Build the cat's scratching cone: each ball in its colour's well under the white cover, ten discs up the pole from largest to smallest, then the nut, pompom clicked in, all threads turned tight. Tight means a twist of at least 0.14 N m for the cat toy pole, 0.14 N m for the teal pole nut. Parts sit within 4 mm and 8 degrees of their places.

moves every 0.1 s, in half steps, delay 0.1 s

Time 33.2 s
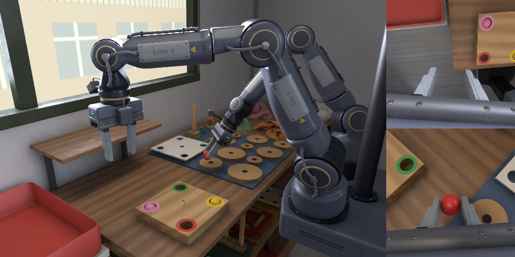C520 R514624515444582489481500598035e596514522 L458574411500600500573500568050e537510414

R477498384500478500500
R477498384500478500500
R477500384499478502500e472512444
R478500385499478502500e474514445
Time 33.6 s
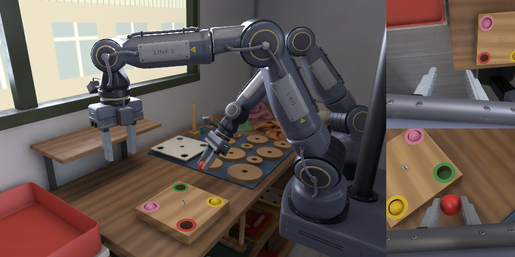C520 R508624491446582481466499594035e590515509 L458574411500600500573500568050e537510414

R479500384500478500500e475518438
R479500384500478500500e477520432
R478502382500478500500
R478504382499478502500
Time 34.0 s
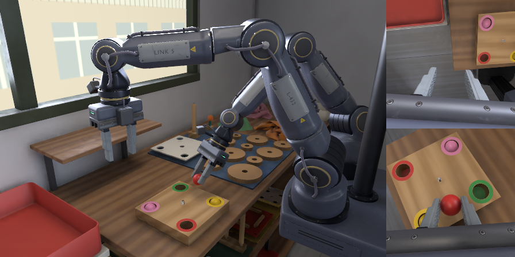C520 R503625467450582473452500588035e585518496 L458574411500600500573500568050e537510414

R478506388499478502500
R478510388499478502500
R479516391500478500500
R482528405500482500500
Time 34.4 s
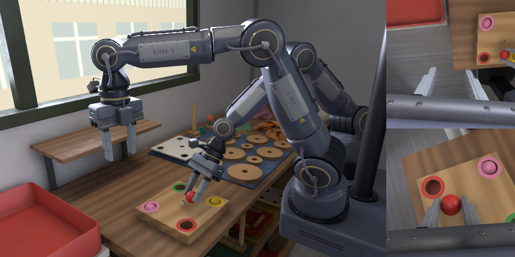C520 R498627443455582465439500579035e581525482 L458574411500600500573500568050e537509414

R488538420499484502500
R492542451499490502500
R497538482
R501522498
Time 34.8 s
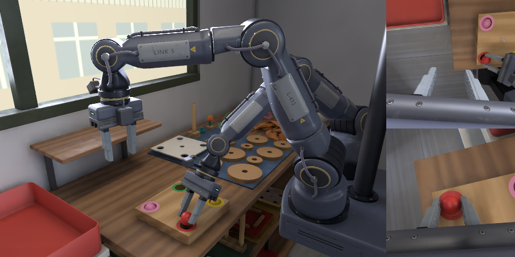C520 R495635430458582461431500573035e576534473 L458574411500600500573500568050e537509414

hold
hold
R503498500
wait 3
R503498503
hold
